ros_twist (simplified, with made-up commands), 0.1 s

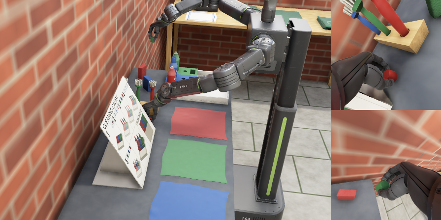R 652 -219 223, 15 15 -98, 73 -68 1, 20, tips 12 21 104, 19 53 106, 5 54 105, -8 36 47, -18 35 43. L 564 353 23, 4 13 -99, -95 32 0, 21, tips 13 -22 104, 20 -55 105, 5 -54 105, -8 -36 47, -18 -35 43. Base. Camera 292 1920 996, 11 -86 -50, -99 -15 4

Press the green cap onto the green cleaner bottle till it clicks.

right_twist: {linear: {x: -0.126, y: 0.035, z: 0.010}, angular: {x: -0.01, y: 0.00, z: 0.48}}
right_gripper: {position: 0.005}
right_thumb: {thumb_x: 0.000, thumb_y: 0.000, thumb_z: 0.000}
right_index: {index_x: 0.000, index_y: 0.000, index_z: 0.000}
right_middle: {middle_x: 0.000, middle_y: 0.000, middle_z: 0.000}
right_ring: {ring_x: 0.000, ring_y: 0.000, ring_z: 0.000}
right_little: {little_x: 0.000, little_y: 0.000, little_z: 0.000}
left_twist: {linear: {x: 0.000, y: 0.000, z: 0.000}, angular: {x: 0.00, y: 0.00, z: 0.00}}
left_gripper: {position: 0.005}
left_thumb: {thumb_x: 0.000, thumb_y: 0.000, thumb_z: 0.000}
left_index: {index_x: 0.000, index_y: 0.000, index_z: 0.000}
left_middle: {middle_x: 0.000, middle_y: 0.000, middle_z: 0.000}
left_ring: {ring_x: 0.000, ring_y: 0.000, ring_z: 0.000}
left_little: {little_x: 0.000, little_y: 0.000, little_z: 0.000}
cmd_vel: {linear: {x: 0.000, y: 0.000}, angular: {z: 0.00}}
